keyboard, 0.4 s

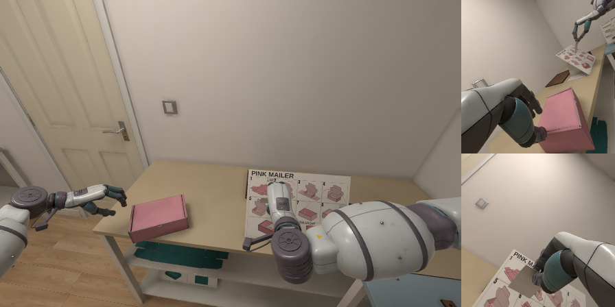R 147 468 468, 11 69 71, 9 -72 69, 0, tips 21 48 152, 29 64 154, 6 64 154. L -469 585 534, 37 89 28, -69 46 -56, 31, tips 21 -32 153, 30 -84 155, 6 -84 155. Base. Camera 1543, 0 52 85, 100 0 0

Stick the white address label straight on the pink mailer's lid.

R> a91 f5 w9 k1 q4
